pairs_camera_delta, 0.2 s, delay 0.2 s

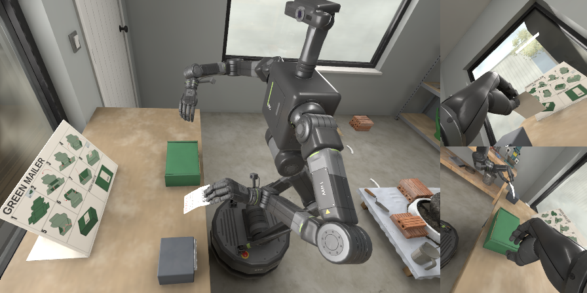R -140 -141 1128, -10 87 49, -3 49 -87, 21, tips 15 29 125, 21 65 126, 4 64 125, -12 65 122, -28 67 109. L -42 163 799, -95 29 10, 28 69 67, 0, tips 15 -40 124, 22 -51 126, 4 -52 125, -12 -46 121, -28 -49 109. Base. Camera 1624, 9 -75 -66

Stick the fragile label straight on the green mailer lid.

R: position x=+0 y=+0 z=+1 rotation rx=-0.1 ry=+0.0 rz=-0.1 grip=-1 index index_x=+0 index_y=-1 index_z=-1 middle middle_x=+0 middle_y=+0 middle_z=+0 ring ring_x=+0 ring_y=+0 ring_z=+0 little little_x=+0 little_y=+0 little_z=+0 | L: position x=-30 y=-59 z=+68 rotation rx=+0.0 ry=+0.1 rz=-0.1 thumb thumb_x=+3 thumb_y=-12 thumb_z=-4 index index_x=-1 index_y=+9 index_z=-4 middle middle_x=+0 middle_y=+4 middle_z=-2 ring ring_x=+0 ring_y=-1 ring_z=+1 little little_x=+0 little_y=+0 little_z=+0 | base forward=+0 left=+0 turn_left=+0.0
